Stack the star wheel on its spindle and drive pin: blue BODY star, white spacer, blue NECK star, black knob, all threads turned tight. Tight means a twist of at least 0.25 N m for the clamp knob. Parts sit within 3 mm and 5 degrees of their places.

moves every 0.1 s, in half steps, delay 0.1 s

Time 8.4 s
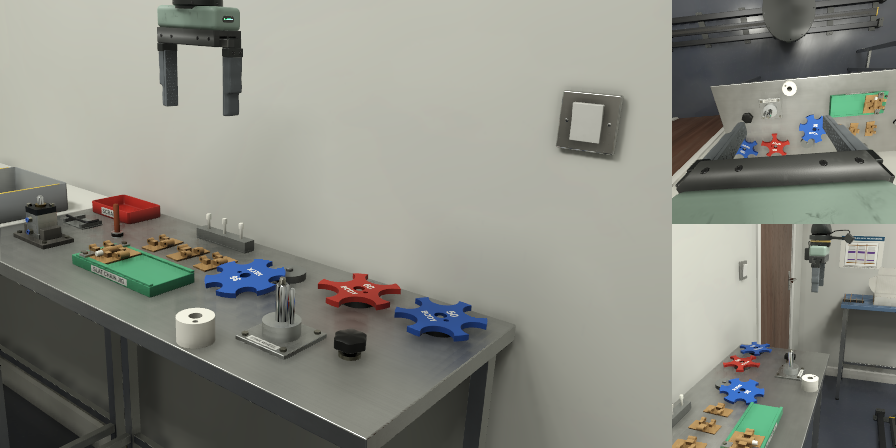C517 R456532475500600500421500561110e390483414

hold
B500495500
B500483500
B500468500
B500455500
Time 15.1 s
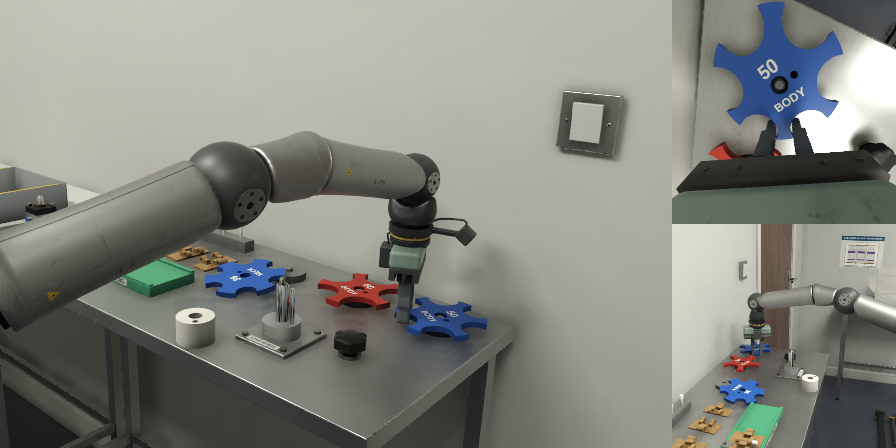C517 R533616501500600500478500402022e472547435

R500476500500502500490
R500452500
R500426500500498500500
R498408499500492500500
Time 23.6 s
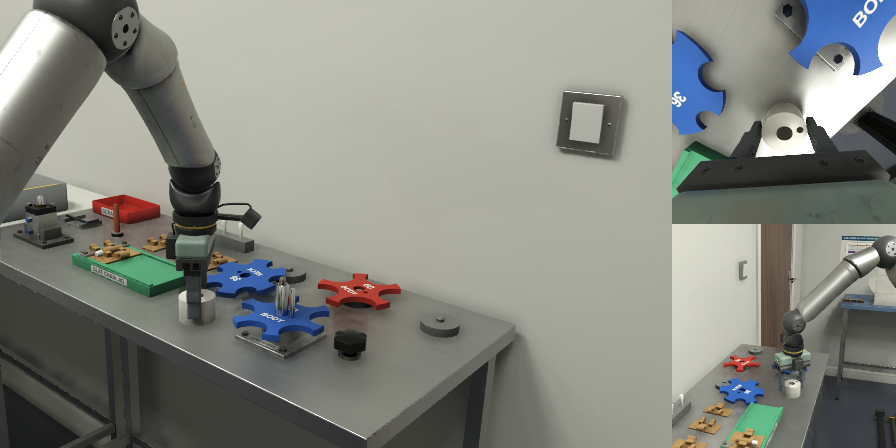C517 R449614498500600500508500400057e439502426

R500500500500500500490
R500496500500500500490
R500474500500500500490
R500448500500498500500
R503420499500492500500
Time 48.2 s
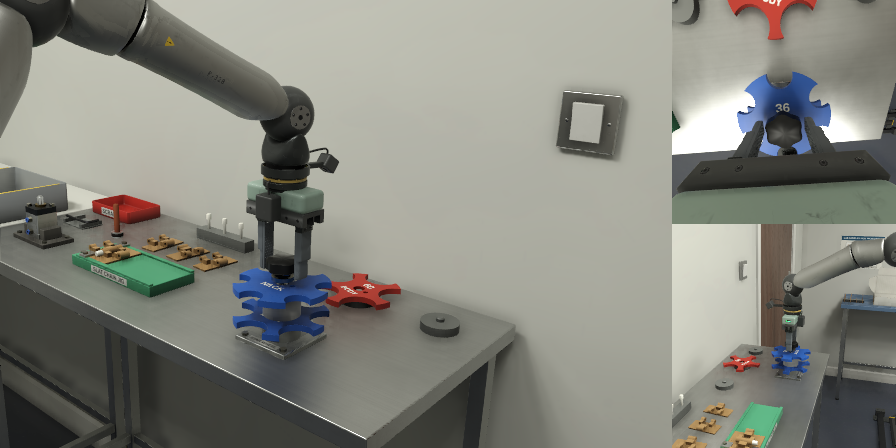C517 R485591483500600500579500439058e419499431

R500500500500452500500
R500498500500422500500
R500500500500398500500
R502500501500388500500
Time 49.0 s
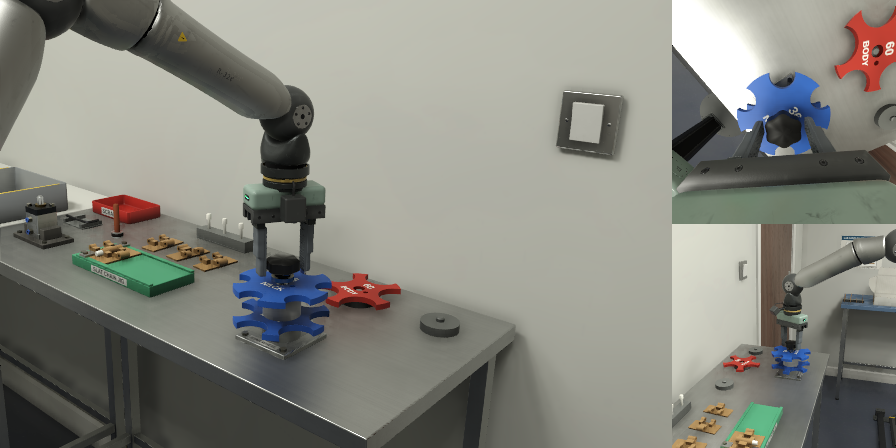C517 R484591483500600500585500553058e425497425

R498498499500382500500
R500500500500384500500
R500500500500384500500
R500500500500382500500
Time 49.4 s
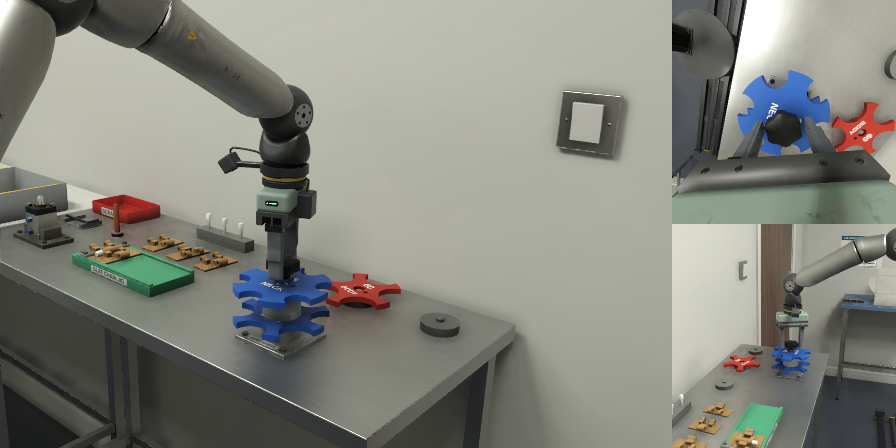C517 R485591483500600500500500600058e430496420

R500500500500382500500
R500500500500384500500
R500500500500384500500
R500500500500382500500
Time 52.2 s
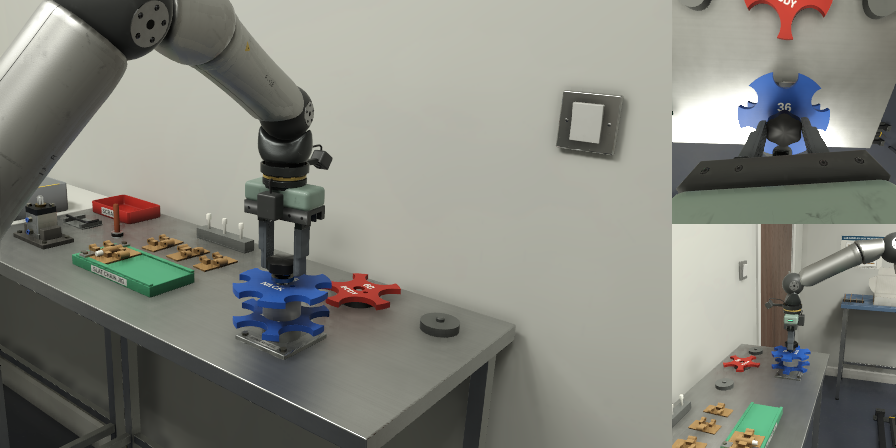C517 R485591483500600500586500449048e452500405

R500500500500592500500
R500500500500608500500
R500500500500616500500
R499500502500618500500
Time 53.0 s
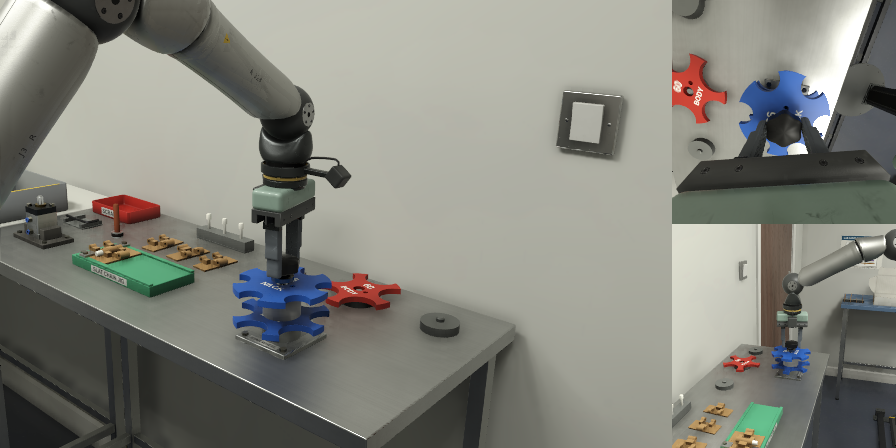C517 R485591483500600499451500413048e443497411

R499500504500616500500
R499500504500616500500
R501500504500618500500
R501500504500618500500
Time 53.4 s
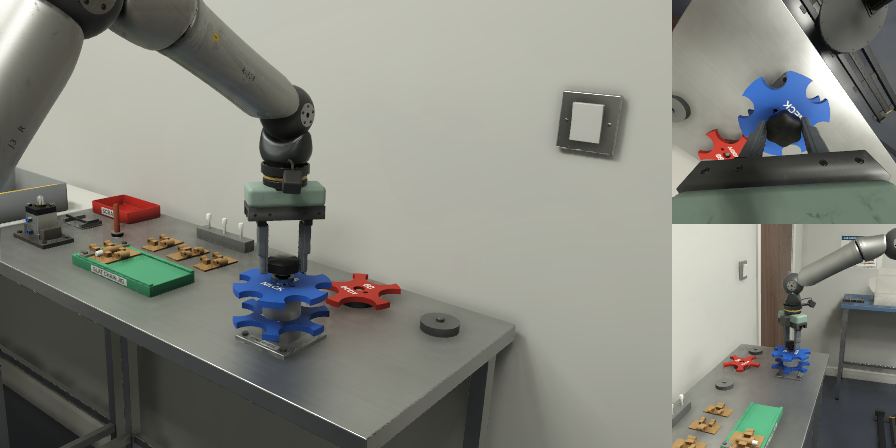C517 R484591483500600499401500484048e438496415

R501500504501618498500
R501500504501618498500
R501500503500616500500
R503500503500616500500
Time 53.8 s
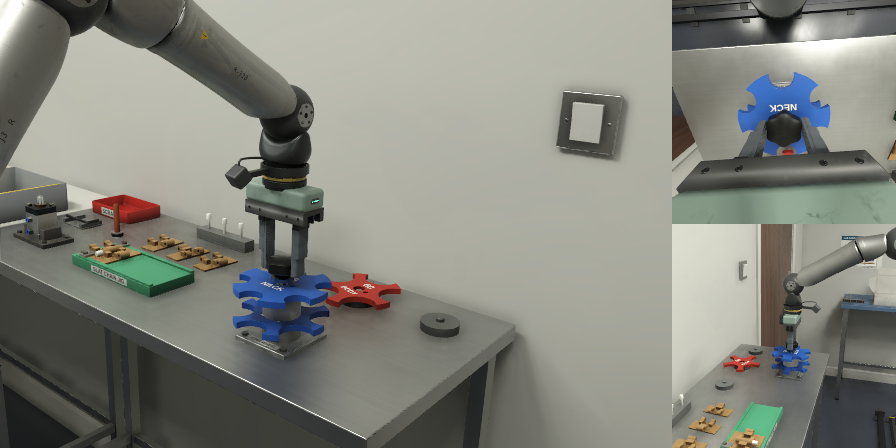C517 R484591483500600500426500568048e434496418

R503500503501618498500
R503500503501618498500
R503500503500618500500
R504500501500618500500
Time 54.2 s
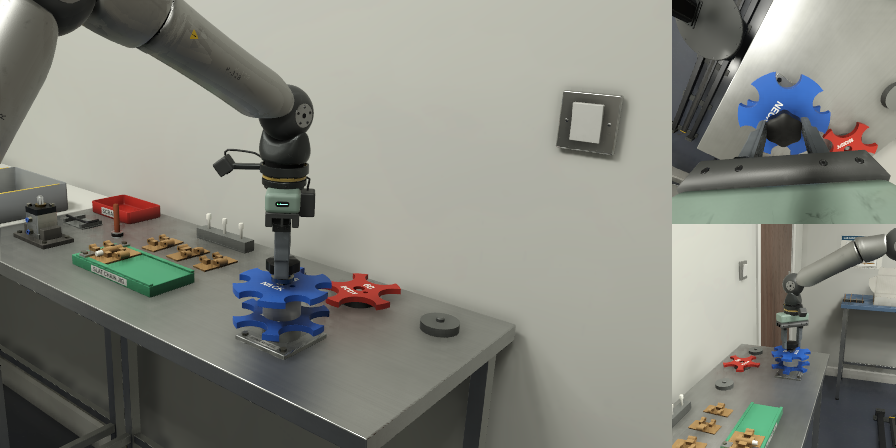C517 R484591483500600500507500600048e429496421

R502500501500616500500
R502500501498616499500
R502500501498618499500
R502500501500618500500
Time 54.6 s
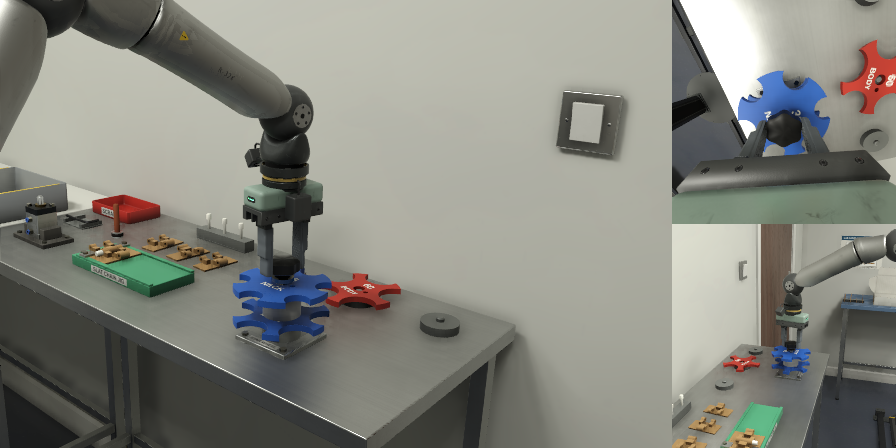C517 R484591483500600500582500557048e425497425

R502500501500618500500
R500500500500614500500
R500500500500600500500
R500500500500580500500
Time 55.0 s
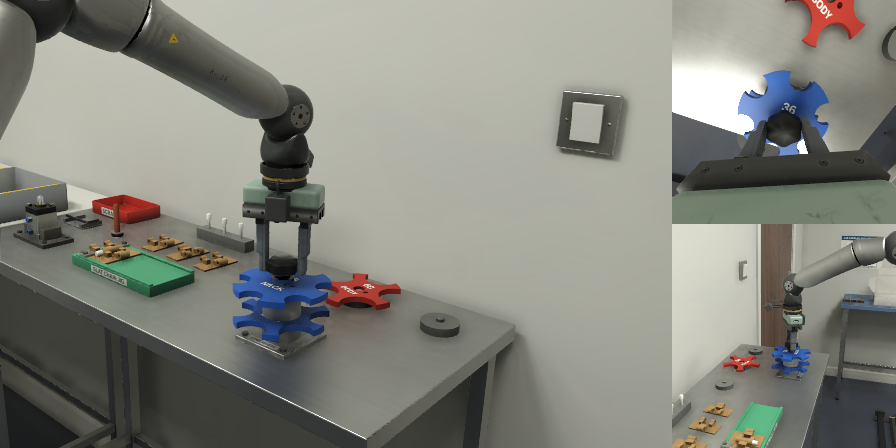C517 R484591483500600500596500472048e420498429

R500500500500546500500
hold
hold
R500500500500500500510
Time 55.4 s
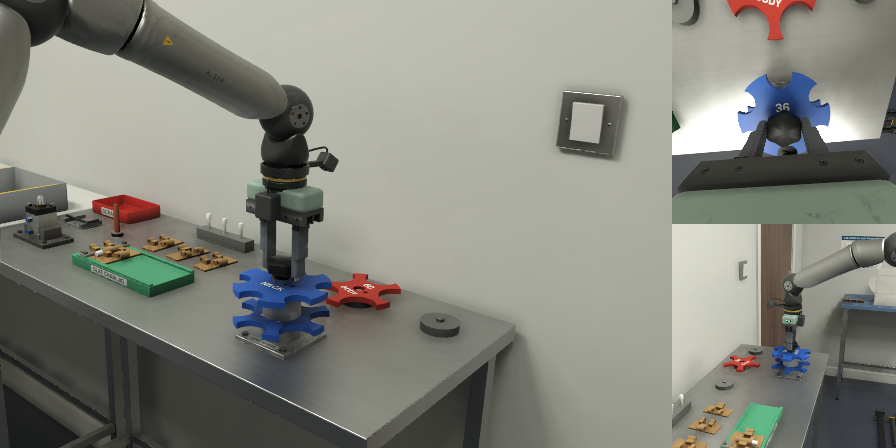C517 R485591483500600500579500438048e418499431

hold
hold
hold
R500500500500494500500
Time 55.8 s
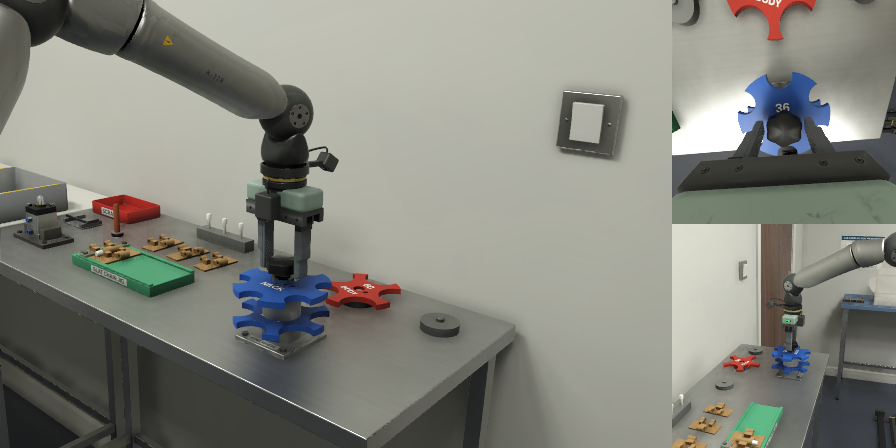C517 R485591483500600500579500438058e418499431

R500500500500466500500
R500500500500436500500
R501500498500410500500
R500500500500392500500
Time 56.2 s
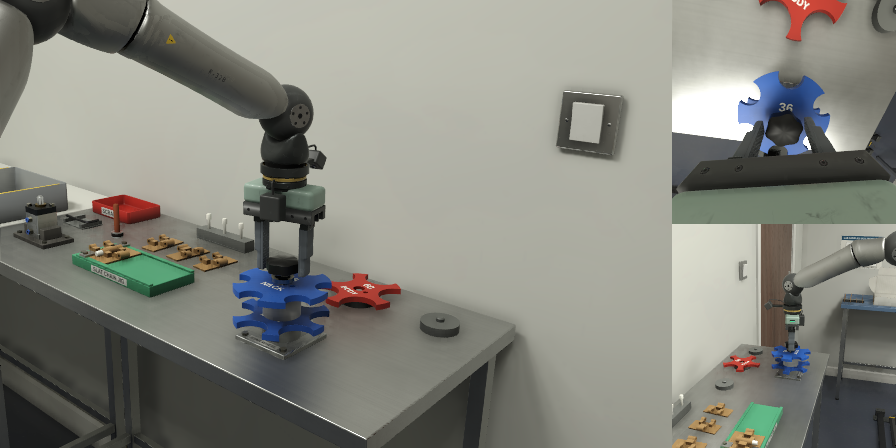C517 R484591483500600500598500478058e420498429

R500500500500384500500
R500500500500382500500
R500500500500382500500
R500500500500382500500
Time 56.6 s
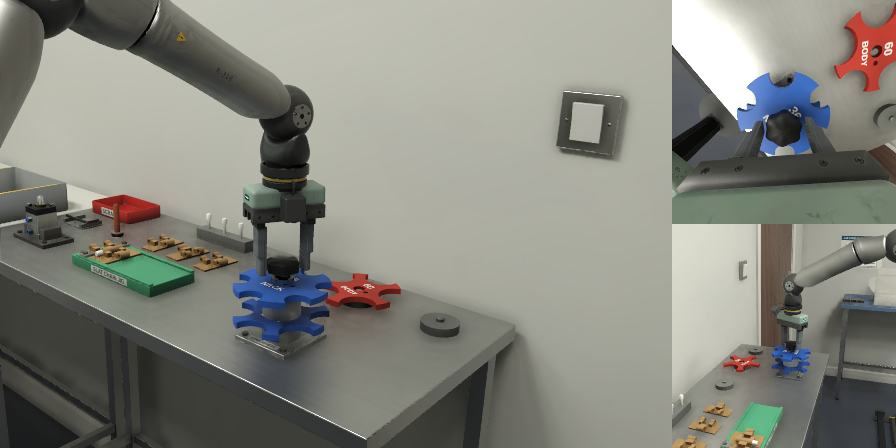C517 R485591483500600500584500554058e424497426

R500498500500384500500
R500500500500382500500
R500500500500382500500
R500500500500384500500
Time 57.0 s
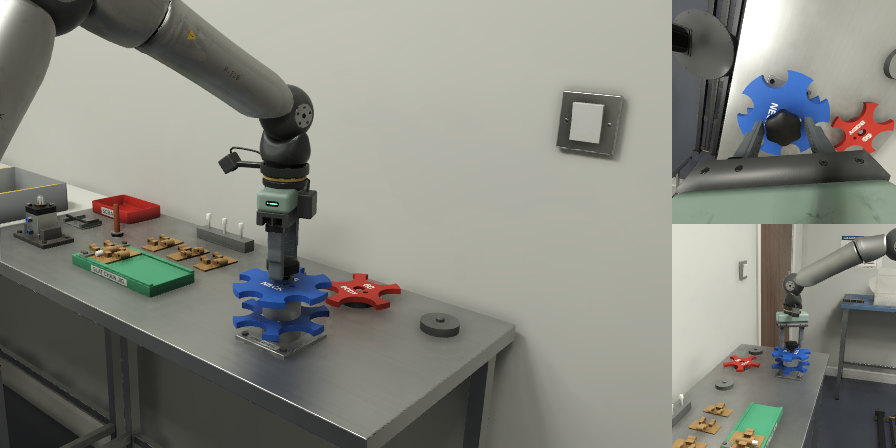C517 R484591483500600501510499599058e429496422

R500500500500384500500
R500500500498382499500
R500500500498382499500
R500500500500384500500
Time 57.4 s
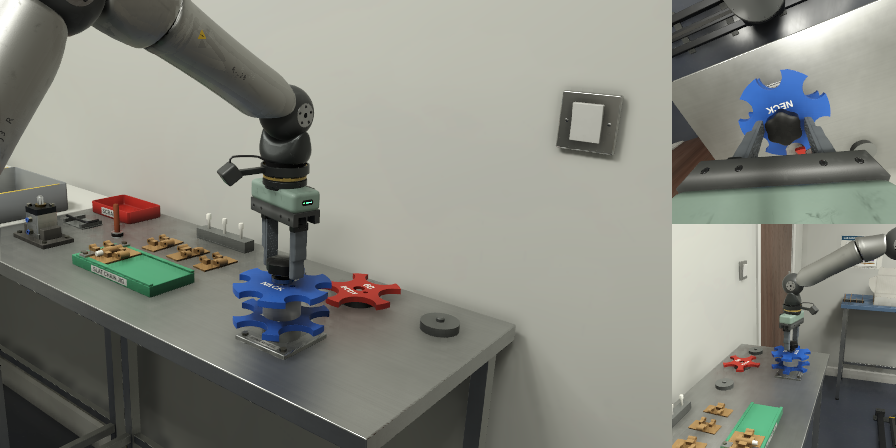C517 R484591483500600500421500562058e434496418

R500500500500382500500
R500500500500382500500
R500502500500384500500
R500502500500384500500
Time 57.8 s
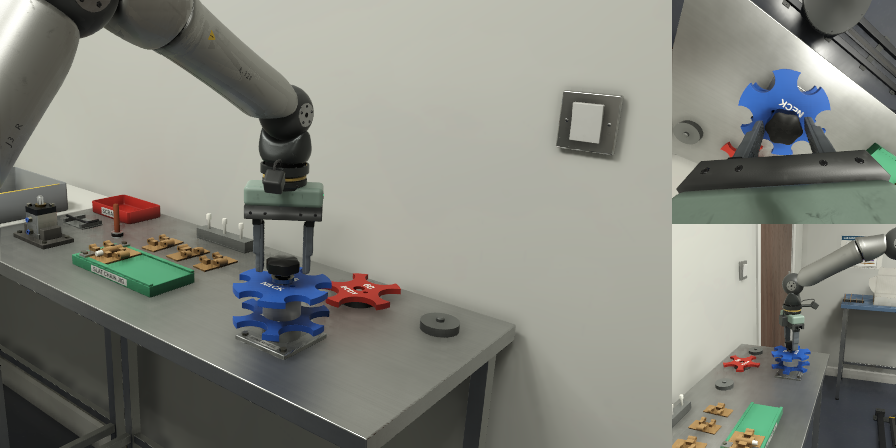C517 R485591483500600500401500488058e437496415

R500500500500382500500
R500500500500382500500
R500500500500384500500
R500500500500384500500
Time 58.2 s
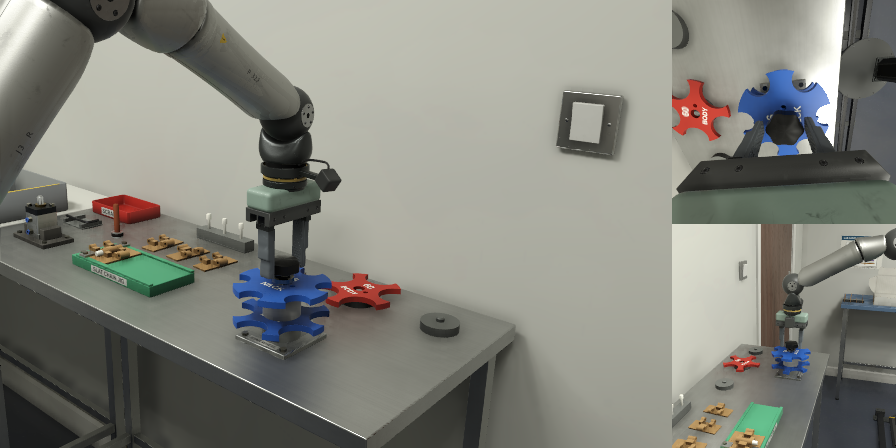C517 R485591483500600500448500415058e442496412

R500500500500384500500
R500500500500384500500
R500500500500382500500e530510480
R500500500500384500500
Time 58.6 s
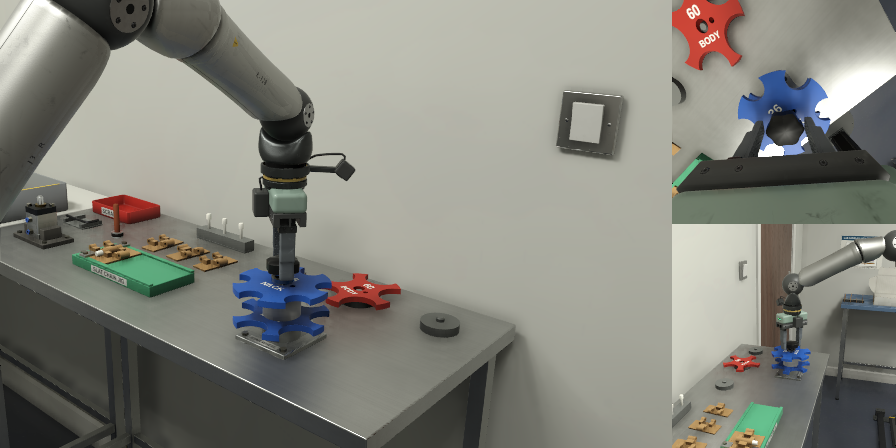C517 R484591483500600500544500410058e449498407

R501500498500400500500
R500500500500422500500
R500500500500454500500
hold
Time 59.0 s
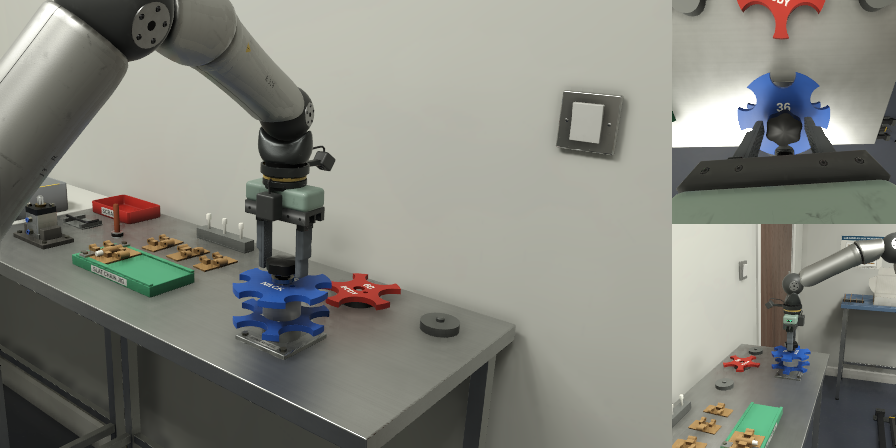C517 R484591483500600500585500448058e452500405

hold
hold
R500500500500500500460
R500500500500500500460
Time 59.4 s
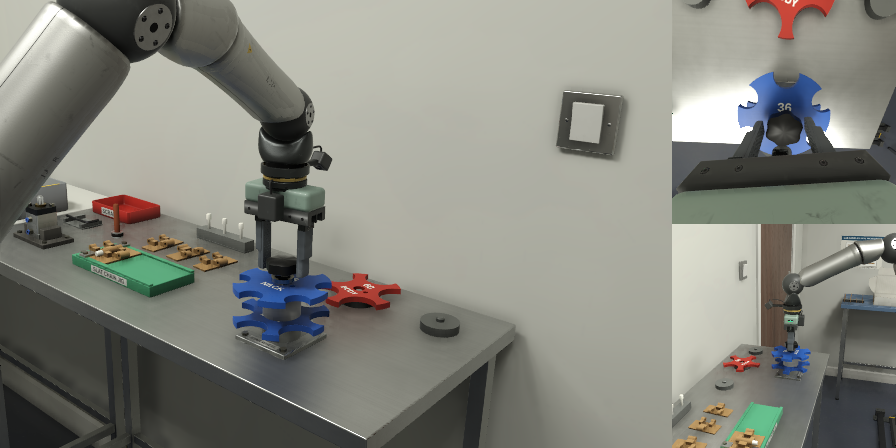C517 R484591483500600500587500451047e453500405

R500500500500500500460
R500500500500502500490
R500500500500518500490
R500500500500548500490
R500500500500580500500
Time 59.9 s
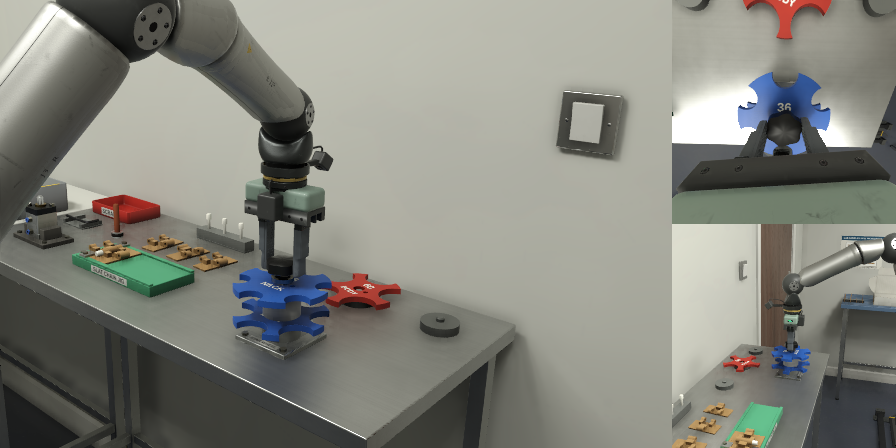C517 R484591483500600500584500446047e453500405

R500500500500602500500
R500500500500612500500
R500500500500616500500
R499500502500618500500
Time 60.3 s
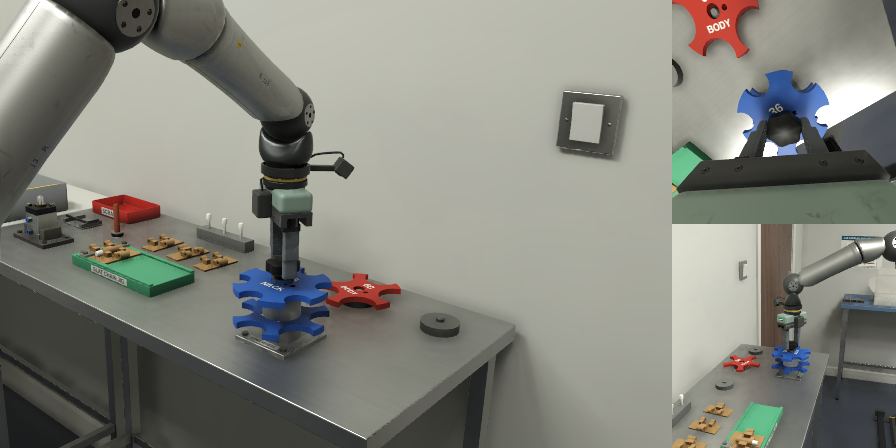C517 R485591483500600500528500404047e448498408

R499500502500618500500
R499500502500618500500
R499500502500618500500
R499500502500616500500
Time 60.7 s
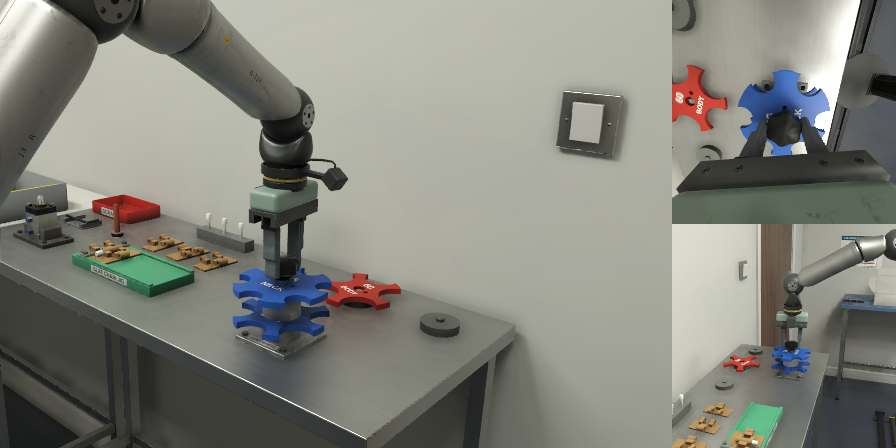C517 R485591483500600500433500426047e441496412

R499500502500616500500
R499500502500618500500
R501500504500618500500
R501500503500618500500
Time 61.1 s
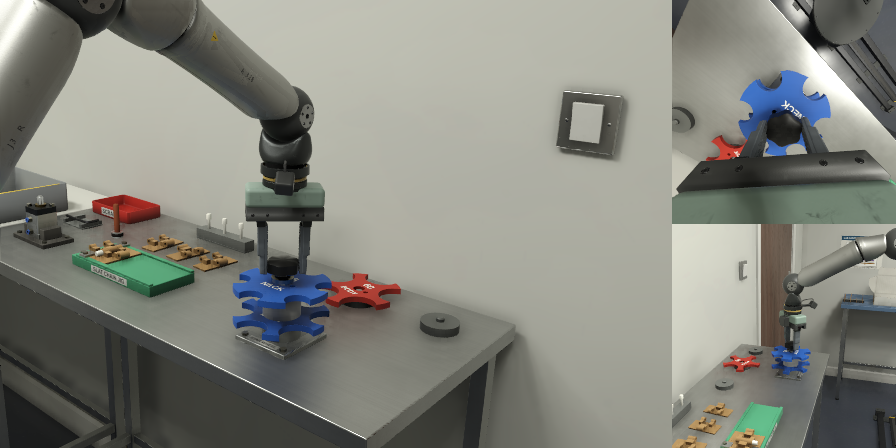C517 R484591483500600500400500495047e438496415

R501500503500618500500
R501500503500616500500
R501500503500618500500
R501500503500618500500
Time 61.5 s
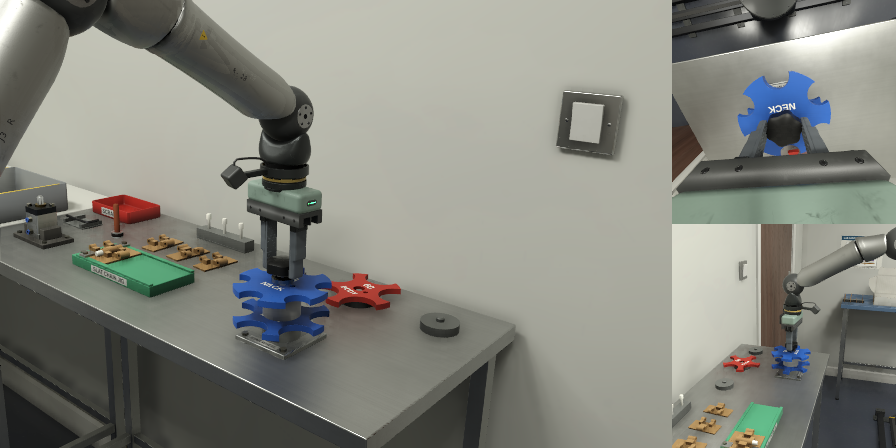C517 R484591483500600500443500582047e432496419

R501500503500616500500
R501500503500618500500
R502500501500618500500
R502500501500616500500
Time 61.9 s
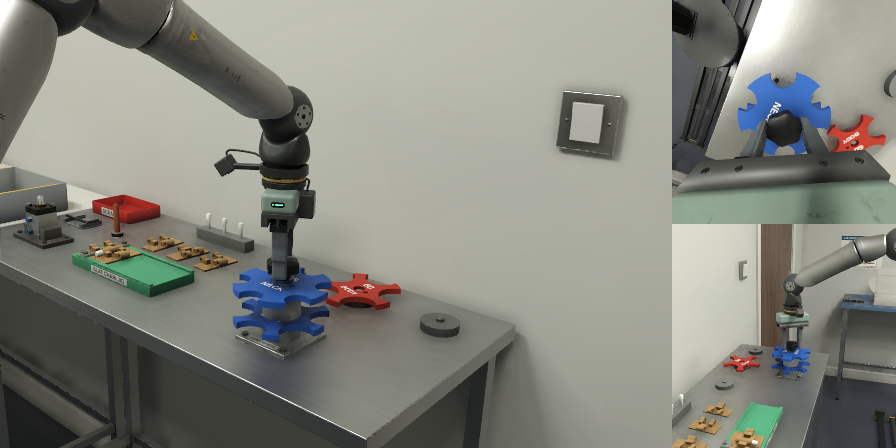C517 R484591483500600500518500598047e429496422

R502500501500616500500
R502500501500618500500
R502500501500618500500
R502500501500618500500
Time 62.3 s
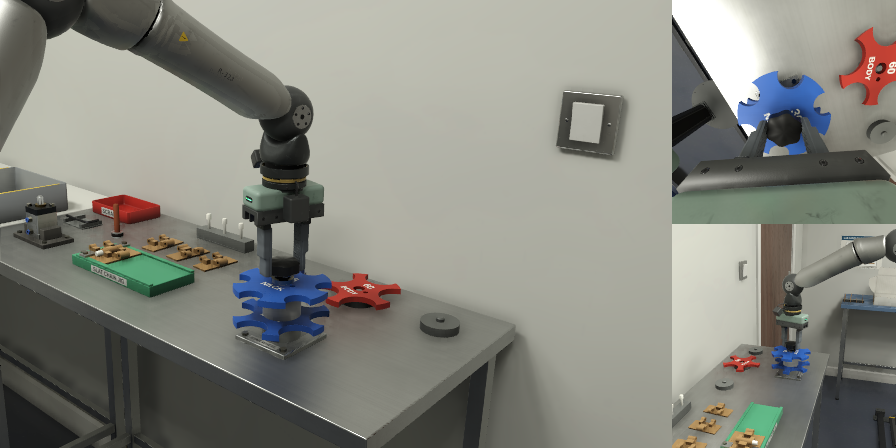C517 R484591483500600500593500538047e423497427

R502500501500618500500
R500500500500608500500
R500500500500592500500
R500500500500562500500
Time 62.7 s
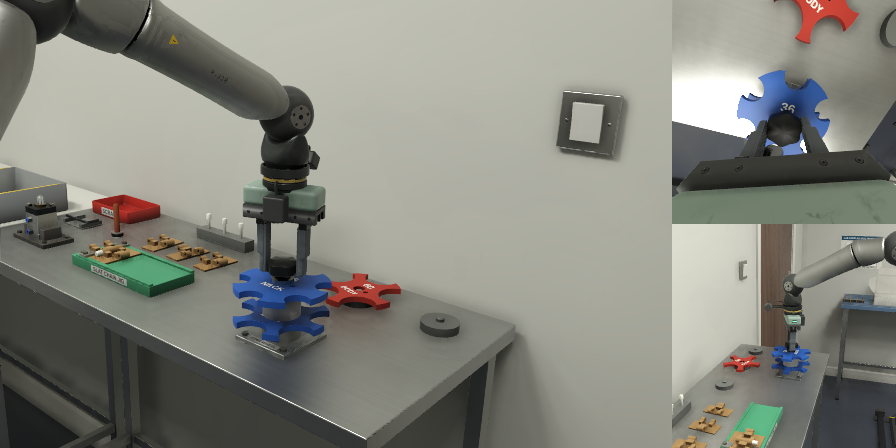C517 R484591483500600500590500456047e419499431

R500500500500528500500
hold
hold
R500500500500500500511
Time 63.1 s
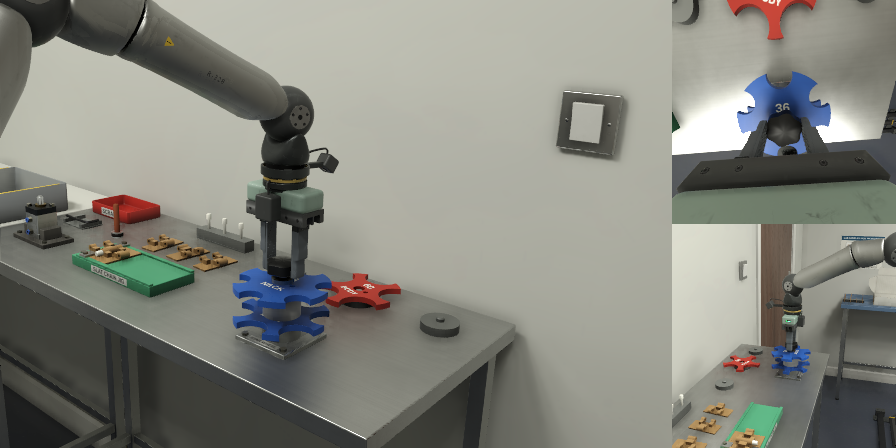C517 R485591483500600500579500438047e418499431

hold
hold
hold
R500500500500494500500
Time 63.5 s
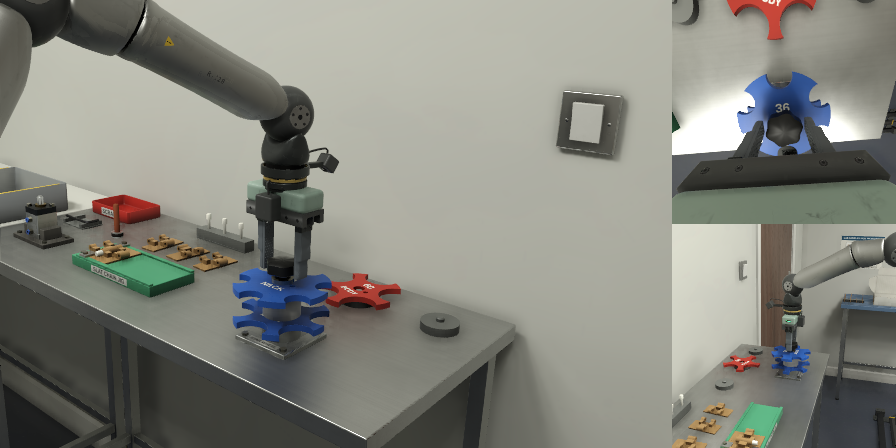C517 R485591483500600500579500438058e418499431

R500500500500466500500
R500500500500436500500
R501500498500408500500
R500500500500390500500
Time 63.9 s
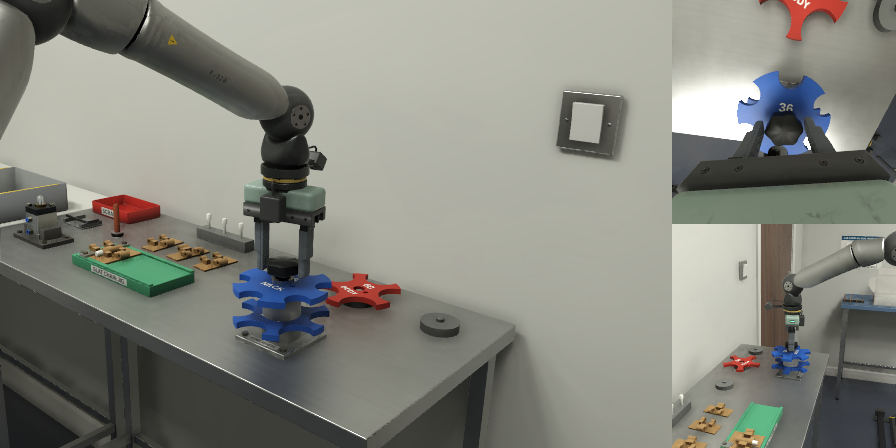C517 R484591483500600500598500479058e421498429

R500500500500384500500
R500500500500384500500
R500500500500384500500
R500500500500384500500
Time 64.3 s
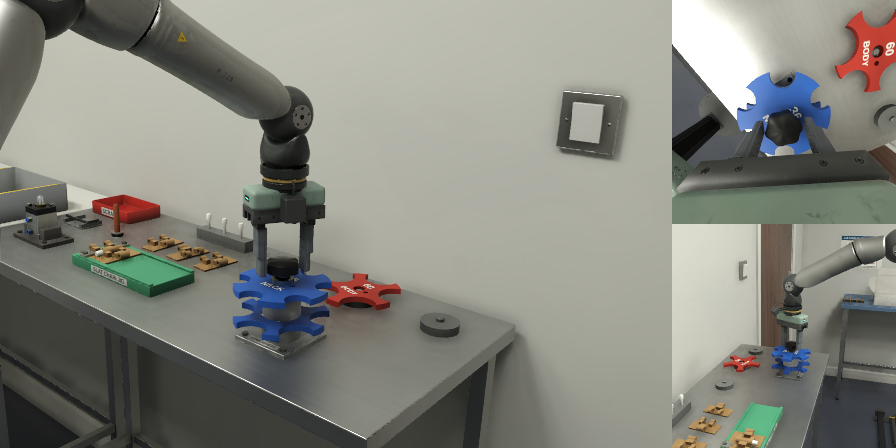C517 R485591483500600500578500563058e425497425

R500500500500382500500
R500500500500382500500
R500500500500382500500
R500500500499384502500
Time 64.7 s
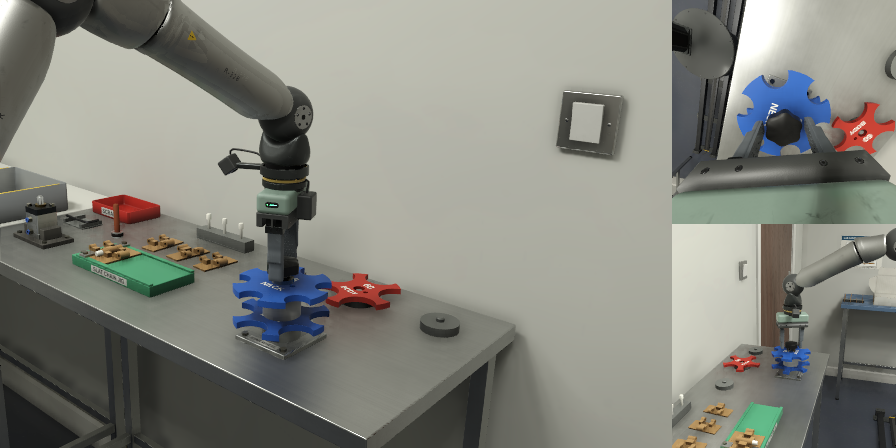C517 R484591483500600500499500600058e430496421

R500500500499384502500
R500500500500382500500
R500500500500382500500
R500500500500382500500
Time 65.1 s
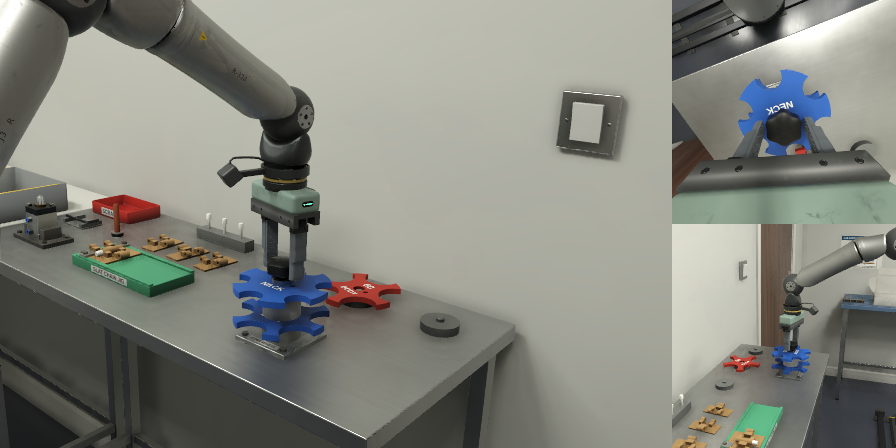C517 R484591483500600500421500562058e434496418

R500500500500384500500
R500500500500384500500
R500500500500382500500
R500500500500382500500
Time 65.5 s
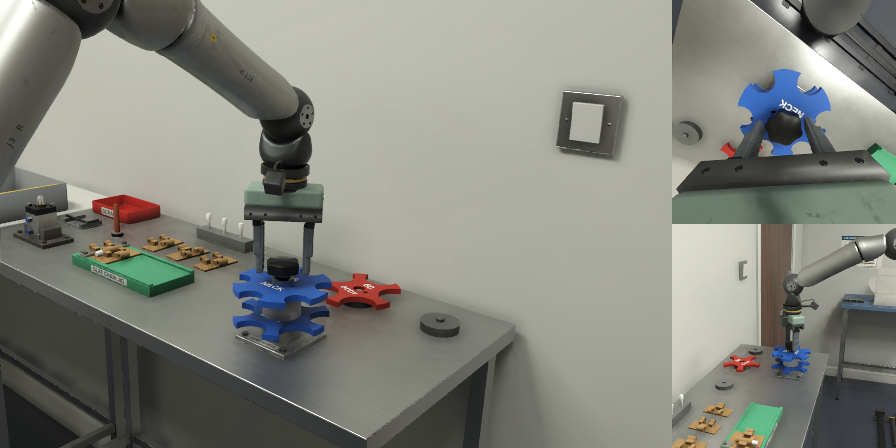C517 R485591483500600500403500477058e439496414

R500500500500384500500
R500500500500384500500
R500500500500382500500
R500500500500382500500
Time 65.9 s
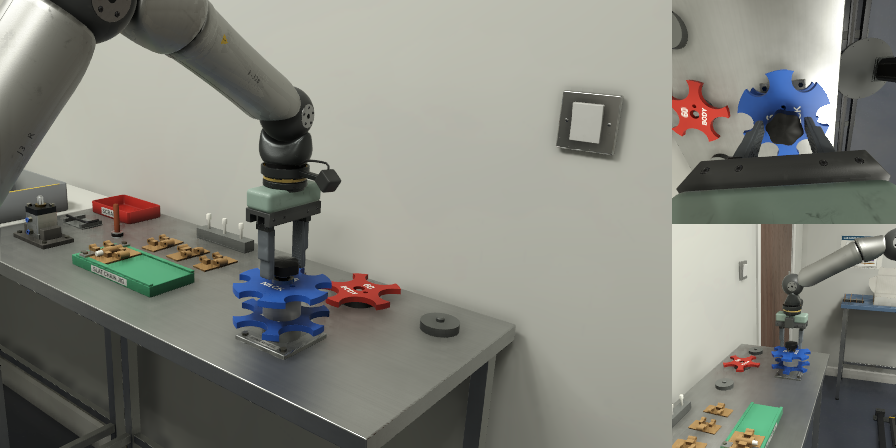C517 R484591483500600500448500415058e442497412

R500500500500384500500
R500500500500384500500
R500500500500384500500
R500500500500386500500
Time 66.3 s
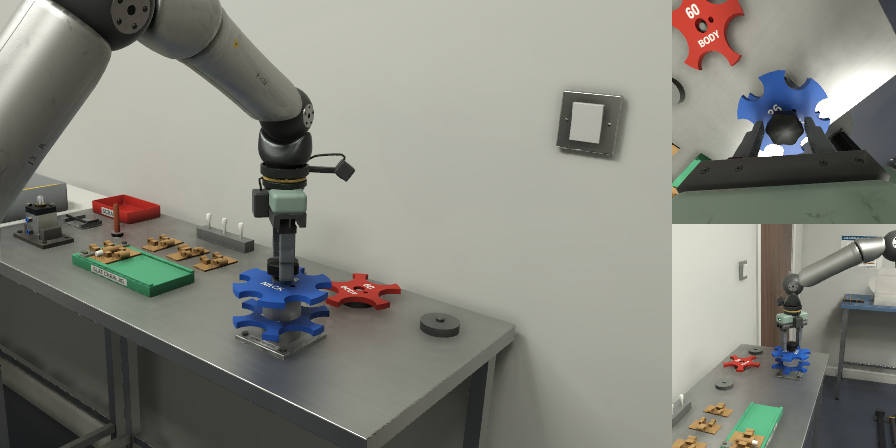C517 R484591483500600500544500410058e449498408

R500502500500400500500
R500502500500420500500
R500500500500454500500
hold
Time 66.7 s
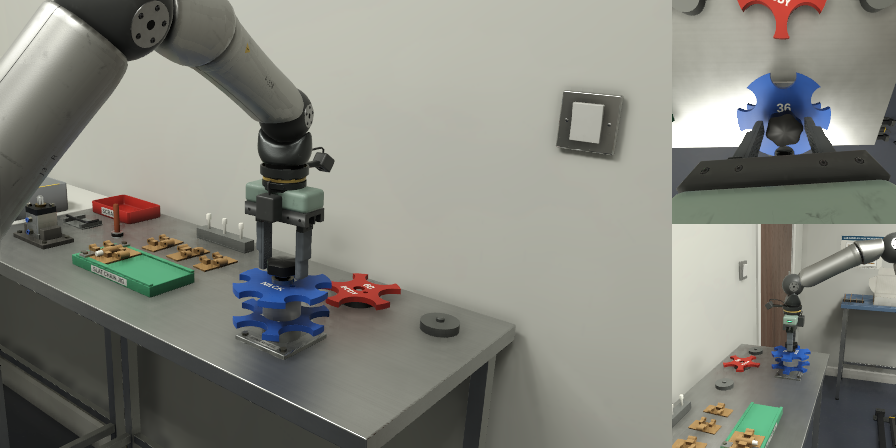C517 R484591483500600500586499448058e452500405

hold
R500500500500500500460
R500500500500500500460
R500500500500500500460
